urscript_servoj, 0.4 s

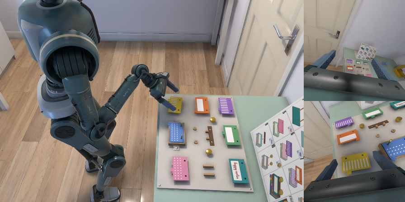R joints -1 6 -30 119 -34 -87 -129, 434 -171 58, 65 -33 -68, -45 -90 1, 108. L joints 88 41 -33 122 76 -83 -128, 436 99 562, 72 -60 -36, -54 -80 27, 110. Torso joints 435. Base. Camera 105 -923 915, 19 66 -73, 95 -30 -1
servoj([-0.0225, 0.1054, -0.5233, 2.0722, -0.5885, -1.5142, -2.2519]) # right
rq_move(4) # right
servoj([1.5413, 0.7229, -0.5786, 2.1260, 1.3197, -1.4548, -2.2336]) # left
rq_move(0) # left
set_torso([0.435])
set_base([0.000, 0.000, 0.0000])

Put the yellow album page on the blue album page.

servoj([-0.0171, 0.0930, -0.5293, 2.0601, -0.5955, -1.5137, -2.2407]) # right
set_base([0.000, 0.000, -0.0001])
